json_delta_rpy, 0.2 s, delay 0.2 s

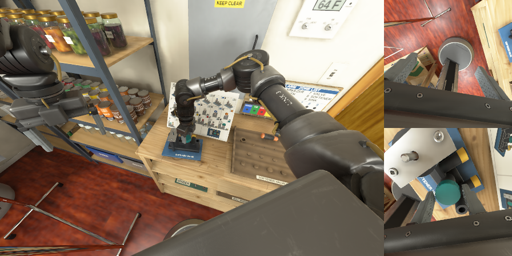R 542 -149 951, 0 0 -100, 67 -74 0, 52. L 436 196 1232, -10 10 -99, 25 -96 -13, 110. Head -20 48. Camera 124 -27 1512, 63 -23 -74, -34 -94 0

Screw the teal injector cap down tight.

{"right": {"position": {"x": 0.2, "y": -0.2, "z": 0.3}, "rotation": {"roll": 0.0, "pitch": 0.0, "yaw": 23.0}}}
